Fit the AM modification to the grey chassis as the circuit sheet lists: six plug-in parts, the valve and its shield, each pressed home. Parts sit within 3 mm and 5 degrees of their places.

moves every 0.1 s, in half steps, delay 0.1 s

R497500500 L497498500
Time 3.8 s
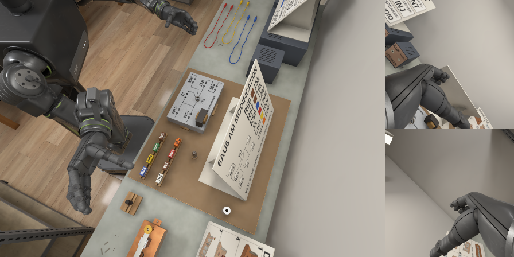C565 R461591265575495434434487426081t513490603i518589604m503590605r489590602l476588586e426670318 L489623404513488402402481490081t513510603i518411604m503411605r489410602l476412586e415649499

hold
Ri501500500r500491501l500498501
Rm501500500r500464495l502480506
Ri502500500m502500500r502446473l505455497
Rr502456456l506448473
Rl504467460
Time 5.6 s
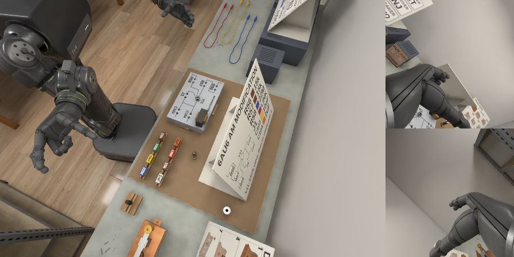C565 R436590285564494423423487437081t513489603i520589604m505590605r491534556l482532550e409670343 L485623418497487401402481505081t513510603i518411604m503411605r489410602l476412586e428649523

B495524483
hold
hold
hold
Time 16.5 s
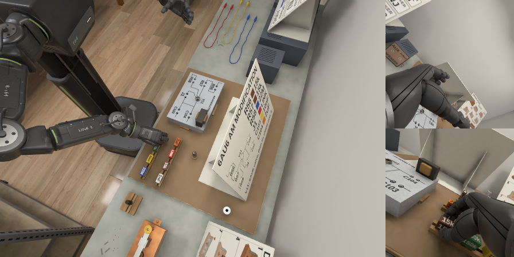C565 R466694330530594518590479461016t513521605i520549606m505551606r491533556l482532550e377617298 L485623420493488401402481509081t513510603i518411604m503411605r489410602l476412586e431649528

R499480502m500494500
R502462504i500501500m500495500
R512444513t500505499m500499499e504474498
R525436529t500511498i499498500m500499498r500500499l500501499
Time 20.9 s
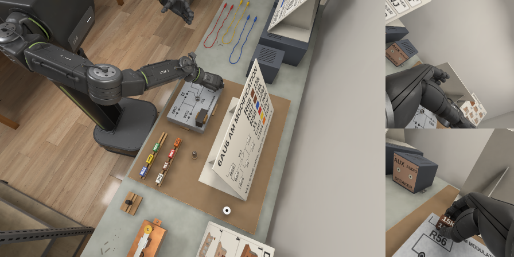C565 R524684387528593525593481468012t513524605i520550605m505547605r491536547l482535543e434619341 L485623420493488401402481509081t513510603i518411604m503411605r489410602l476412586e431649528

R498512499t501529488i498487495m499485492
R500520500t501529487i498486494
R500528500t501530487
R502530501i497488495
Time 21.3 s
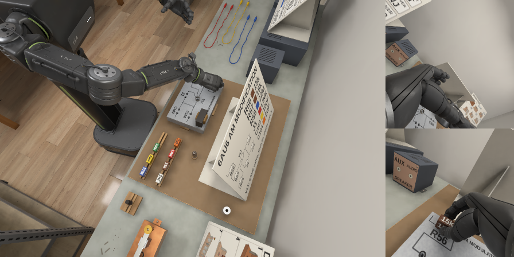C565 R524686387528593525593481468010t514525605i521548605m508547605r491536547l482535543e434620341 L485622420493488401402481509081t513510603i518411604m503411605r489410602l476412586e431649528

R502532501
R502530501t502530487i496487495m496486493
hold
R500510500
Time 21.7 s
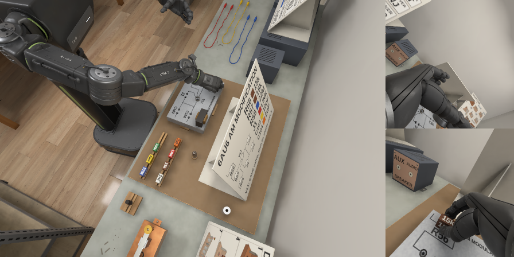C565 R524687387528593525593481468010t514526604i519550605m506548605r491536547l482535543e435622342 L484622420493488401402482509081t513510603i518411604m503411605r489410602l476412586e431649527

R498498499
R498494496
R497492497
hold
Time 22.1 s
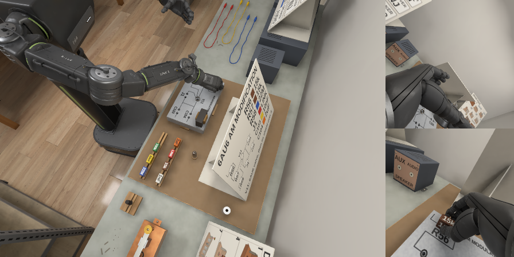C565 R524687387527593525593481468010t513526604i519550605m503547605r491536547l482535543e434621341 L485623420493488401402481509081t513510603i518411604m503411605r489410602l476412586e431649528

R497494497
hold
hold
R497498497t501516495i500493497m501492496e503494505
Rt500501500i500501500m500499500
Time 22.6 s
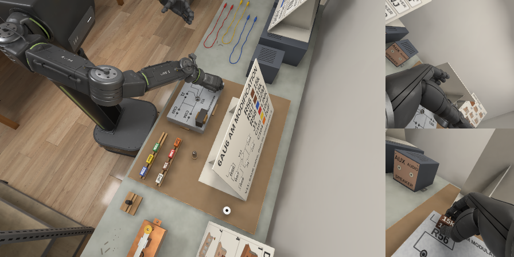C565 R524686387527593525593481468010t513526604i519550605m503548606r491536547l482535543e434620341 L485623420493488401402481509081t513510603i518411604m503411605r489410602l476412586e431649528

Rt500499500m500501500
R497494497t500499500i499502500m499502500
R495478496t500499499i500502500m499502499
R494460495t500498500i500503500m499503500
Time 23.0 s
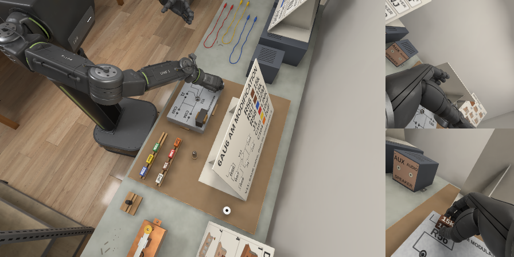C565 R524686387527593524593481468015t513523605i519552605m503549606r491536547l482535543e434619341 L485623420493488401402481509081t513510603i518411604m503411605r489410602l476412586e431649528

R486444483t500493499i500508500m500510500r500500501l500500502
R475440462t500489500i500512500m501515500r500498505l500499503
R458450435t500492500i501510500m502512500l501498505e464458435 Le503500500
R444466409500502500500r500499503e450464417
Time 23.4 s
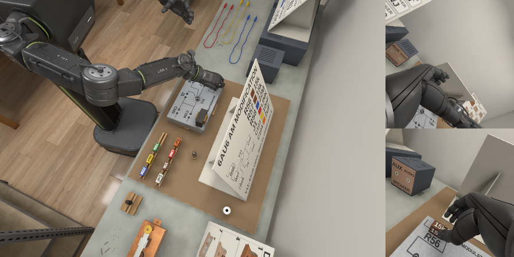C565 R521677383528593524593481468034t513515604i519561606m503561606r491534550l481534545e431613334 L485623420493488401402481509081t513510603i518411604m503411605r489410602l476412586e431649528

R434484393500504503500t499500500m502502500r500500502l500500503
R431496384500504503500l500500501
R431502384t500501500r500500502l500500502
R431504384499502502500e419494425
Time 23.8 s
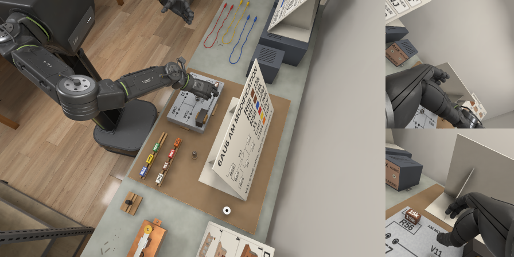C565 R511674365528593524592481466039t512513604i520565605m505565606r491534553l482533548e419610318 L485623420493488401402481509081t513510603i518411604m503411605r489410602l476412586e431649528

R429504386r500500502e414490431
R429504386499504502500e412490437
R428504388e411494444
R429504386e410492451
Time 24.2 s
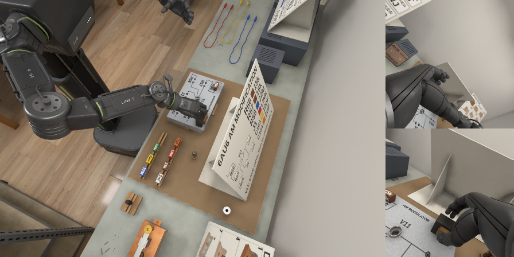C565 R499675346528593523592481465039t513514604i520565605m505565606r491534555l482533550e403609307 L485623420493488401402481509081t513510603i518411604m503411605r489410602l476412586e431649528

R429504386500502503500
R429504386500504503500
R431504387
R431504387500504500500e409506474
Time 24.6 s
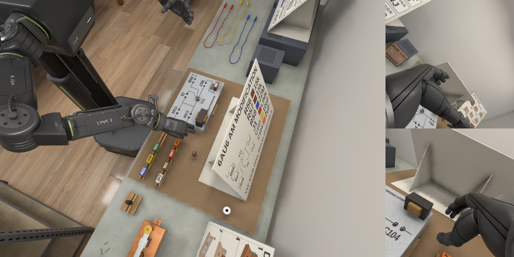C565 R487675326527594522591482463039t513514604i520565605m505565606r491534555l482533550e387608300 L485623420493488401402481509081t513510603i518411604m503411605r489410602l476412586e431649528

R432506389500504500500e415516479
R434512393499504502500e420518486
R441524406e443518493
R452536424
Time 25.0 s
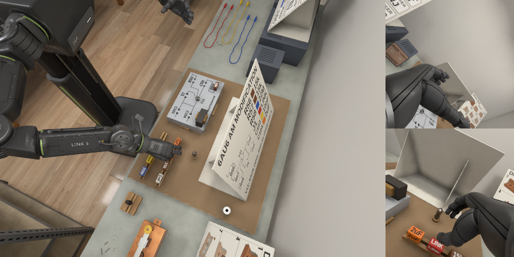C565 R475677307528594522590482461039t513514604i520565605m505565606r491534555l482533550e373610297 L485623420493488401402481509081t513510603i518411604m503411605r489410602l476412586e431649528

R470544453
R484546476
R492534493
hold
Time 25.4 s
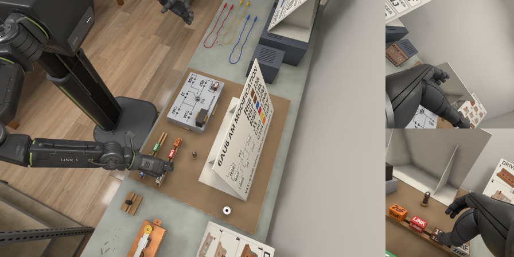C565 R470685298527594522591483461039t513514604i520565605m505565606r491534555l482533550e372613297 L485623420493488401402481509081t513510603i518411604m503411605r489410602l476412586e431649528

hold
hold
R499498502
hold
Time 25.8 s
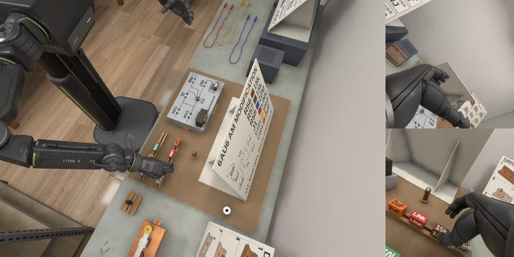C565 R470686298527594521590483461039t513514604i520565605m505565606r491534555l482533550e371613297 L485623420493488401402481509081t513510603i518411604m503411605r489410602l476412586e431649528

R499506502t500505500i500495500m500494500
R499516504500502500500
R499526504i500494500m500494500
R500528506501502498500t500504500i500494500m500494500
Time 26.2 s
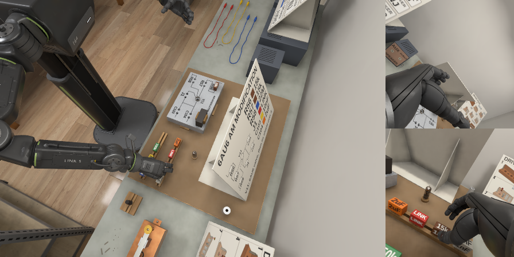C565 R470689298527594521590483460029t513518604i520560606m505559606r491534555l482533550e372614297 L485623420493488401402481509081t513510603i518411604m503411605r489410602l476412586e431649528

R499526504t500504500i500494500m500494500
R499522504t500504500i500494500m500494500
R499514502t500504500i500494500m500494500
Rt500504500i500494500m500494500
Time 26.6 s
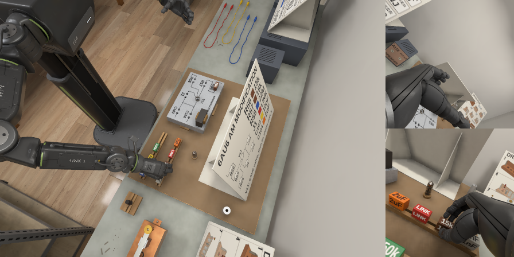C565 R470693299528594522590483460018t513522604i520553606m505552606r491534555l482533550e373617297 L485623420493488401402481509081t513510603i518411604m503411605r489410602l476412586e431649528

Rt500504500i500494500m500494499
Rt499500500m500493499
Rt500504499i500497499m500497499
Rt500510497i499496498m500497498r500500498l501500499
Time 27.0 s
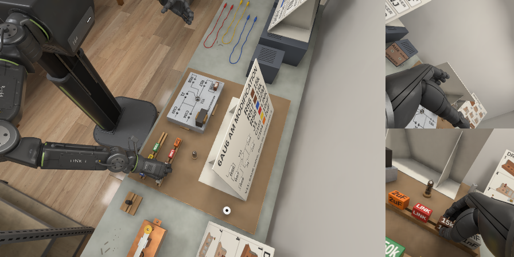C565 R471693299528594522590482460013t513522605i520549606m506548606r491534555l482533550e373617297 L485623420493488401402481509081t513510603i518411604m503411605r489410602l476412586e431649528

Rt501515496i499495498m499496497l501500498
Ri499495498r500500497
Ri499494498m499493497l501500498
Rr500500498l501500498
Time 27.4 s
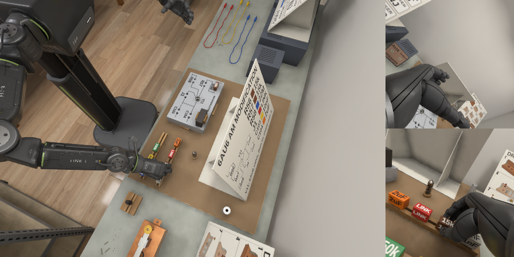C565 R470693299528594522590483460012t513525604i520549606m505549605r491534552l482533548e373617297 L485623420493488401402481509081t513510603i518411604m503411605r489410602l476412586e431649528

R499498504r500500498
Rr500500498l500500498
hold
Rr500500498l500500498
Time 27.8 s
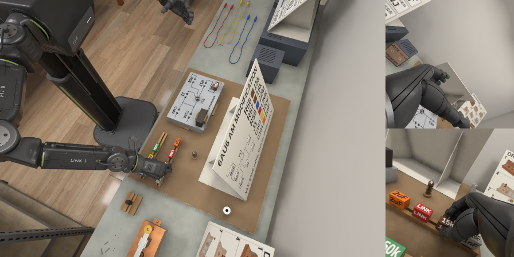C565 R471693299528594522590483460012t513524604i520549606m505548606r492534550l482533545e373617297 L485623420493488401402481509081t513510603i518411604m503411605r489410602l476412586e431649528

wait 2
R499480502m500494497r500501498l500501499
R499460504
R504438514
R509428529
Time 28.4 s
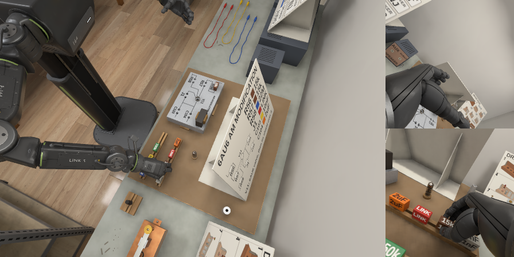C565 R471689299528594522590482460012t513524604i520549606m505548605r492534548l482534544e372615297 L485623420493488401402481509081t513510603i518411604m503411605r489410602l476412586e431649528

R523434559
R536448587
R545468610e553496506
R550484620
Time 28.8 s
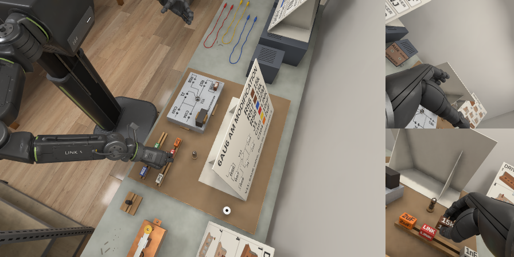C565 R475679309528594522590483460012t513524604i520549606m505548605r492534548l482534544e375613297 L485623420493488401402481509081t513510603i518411604m503411605r489410602l476412586e431649528

R551494624
R551496624
R551498624
R550498623e598512537
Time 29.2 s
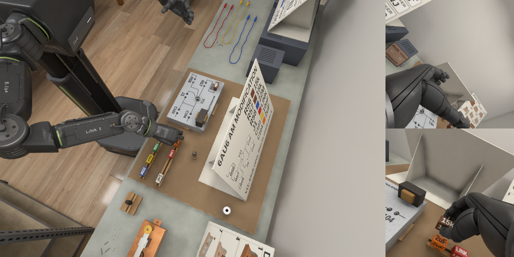C565 R484678330528594522590483460012t513524604i520549606m505548605r492534548l482534544e389615300 L485623420493488401402481509081t513510603i518411604m503411605r489410602l476412586e431649528

R550500623
R550498623
R550498623
R550498623e596514567
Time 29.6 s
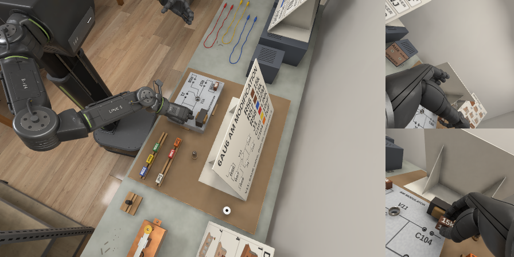C565 R494678351528594522590483460012t513524604i520549606m505548605r492534548l482534544e406617308 L485623420493488401402481509081t513510603i518411604m503411605r489410602l476412586e432649528

R550498623e595514577
R550500623e591510581
R548500618e581512583
R548500613e574514588
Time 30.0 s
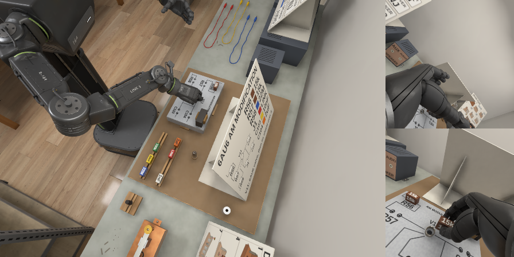C565 R503678372527594522590483460012t513524604i520549606m505548605r492534548l482534544e421619321 L485623420493488401402481509081t513510603i518411604m503411605r489410602l476412586e431649528

R541500599e560514581
R532506583t502513496i498493497m500495498r500501499l500501499e548516573
R523514559e534518559
R514518539
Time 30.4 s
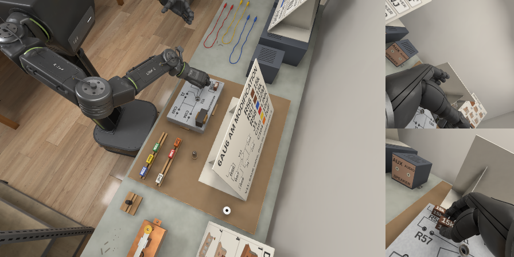C565 R510679389527594522590483460012t513524604i520549605m506548605r492535547l482535543e430622334 L485623420493488401402481509081t513510603i518411604m503411605r489410602l476412586e431649528

R507516519
hold
hold
hold
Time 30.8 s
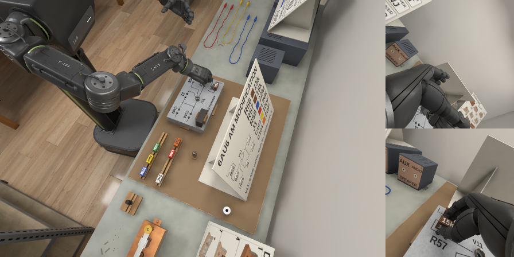C565 R512682393528594522590483460012t513524604i519549605m506548605r492535547l482535543e432623337 L485623420493488401402481509081t513510603i518411604m503411605r489410602l476412586e431649528

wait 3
R497498497
hold
R497498497
hold
hold
R497500497500500506500
R497504495501498511500
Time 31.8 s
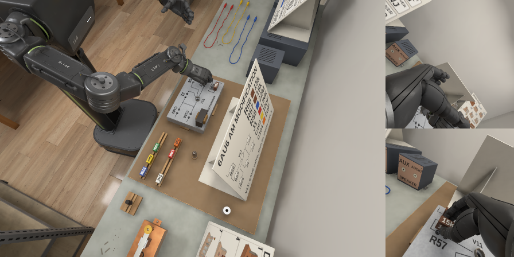C565 R512682393527594522590483460012t513524604i519549605m506548605r492535547l482535543e431623337 L485623420493488401402481509081t513510603i518411604m503411605r489410602l476412586e431649528

R497506495499498510500
R495510496t501513496i500494498r500501500
R496512499
R497514500
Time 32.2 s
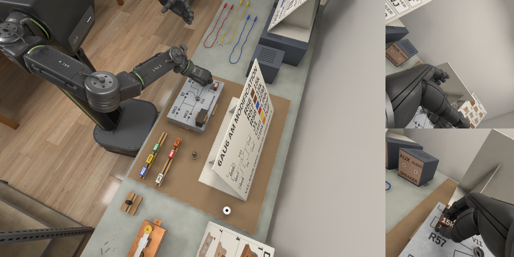C565 R512684392523595522591487461012t513524604i520549605m506548606r492536547l482535543e432623337 L485623420493488401402481509081t513510603i518411604m503411605r489410602l476412586e431649528

hold
hold
R498504499
hold
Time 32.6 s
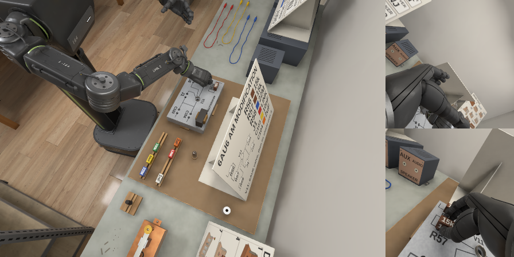C565 R512684392523595522591487461012t514525604i521549605m506548605r492536547l482535543e432624337 L485623420493488401402481509081t513510603i518411604m503411605r489410602l476412586e431649528

hold
R498508499t501516495i498492497m499493497
R498512499t502525490i497488495m499488494r500500501l500500501
R500520500t503529487i497485494m498486493
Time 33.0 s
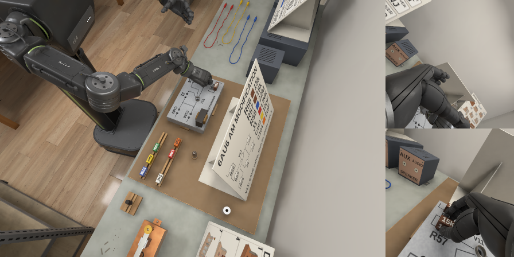C565 R512685392523595522591487461011t514525604i520549605m506548605r492536547l482535543e432624337 L485623420493488401402481509081t513510603i518411604m503411605r489410602l476412586e431649528

R499528502i497485494
R499530502r500500499
R500532500l500500499
R501528498
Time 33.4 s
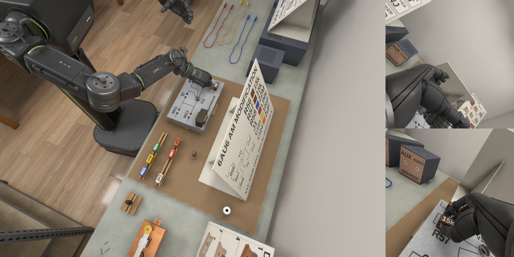C565 R512687393523595522591487461010t513526604i521549605m500548605r492536547l481535543e432626338 L484622420493488401402481509081t513510603i518411604m503411605r489410602l476412586e431649528

hold
R500512497e503496503
R498500496
R498494496
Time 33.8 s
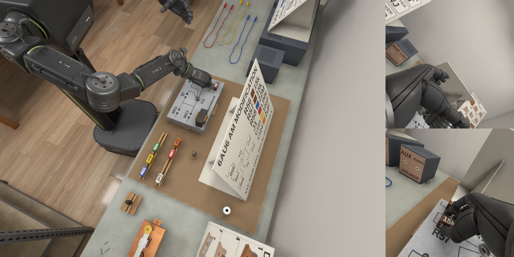C565 R512687393523595522591487461010t513526604i521549605m500548605r492536547l481535543e432625338 L485623420493488401402481509081t513510603i518411604m503411605r489410602l476412586e431649528

R498492496
hold
hold
hold
hold
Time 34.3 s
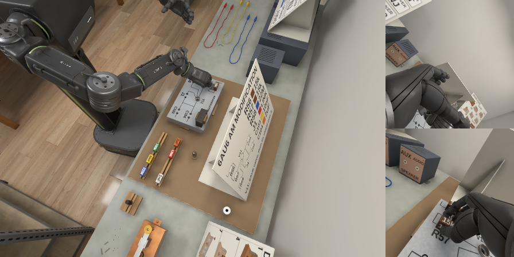C565 R512686393523595522591487461010t513525604i520549605m501548606r492536547l481535543e432624338 L485623420493488401402481509081t513510603i518411604m503411605r489410602l476412586e431649528

R497498497t501515495i498493497m503492496
Rt501500500i500499500m500499500
Rt500499500i500501500m499501500
R497492497t500499500i500502500m499502500
R495478496t500499500i500502500m499502500
R494462492t500498500i500503500m499503500
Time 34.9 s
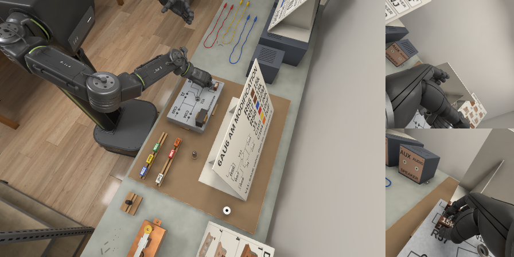C565 R512685392523595522591487461015t513522604i520551606m500550606r492536547l481535543e432624337 L485623420493488401402481509081t513510603i518411604m503411605r489410602l476412586e431649528

R484452476t500493500i500509500m501510500r500499501l500500501
R470454455t499489500i500513500m502514499r500498505l501498505
R454466428t499492500m504512499r500499504l501499503e457470428
R439482408t500497500r500499506l501499505
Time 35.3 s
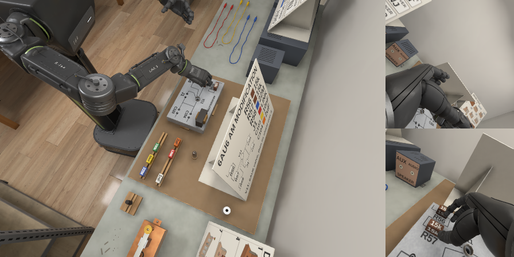C565 R508678386523595521591487461037t513514604i520563606m502563605r492534550l482533546e428619330 L485623420493488401402481509081t513510603i518411604m503411605r489410602l476412586e431649528

R431494396m503502500
R428502390m502501500r500500504l500499503
R427506389r500500502e409490416
R427508389502500501500m501500500l500500501e407488425
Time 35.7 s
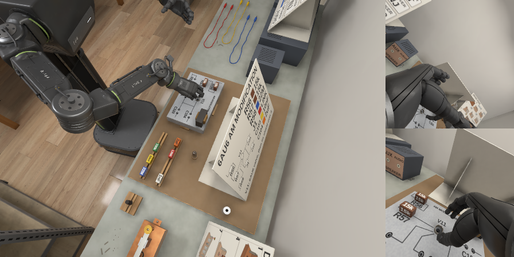C565 R496677368523595522591486461039t513514604i520565606m505565605r492534555l482533549e414618314 L485623420493488401402481509081t513510603i518411604m503411605r489410602l476412586e431649528

R428508390
R428508390
R428506390500500500500
R427508389e389492454
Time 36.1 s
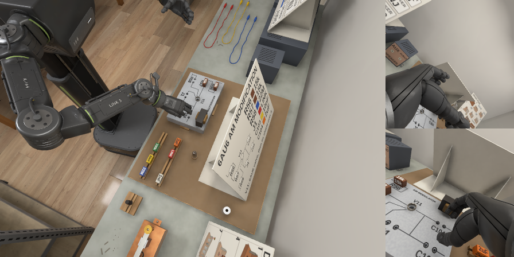C565 R484678349524595522591487461038t513514604i520565606m505565605r492534555l482533550e396616303 L485623420493488401402481509081t513510603i518411604m503411605r489410602l476412586e432649528

R428508390e394488464
R428506390500500500500e393486471
R428506393e395488478
R428506393501500498500
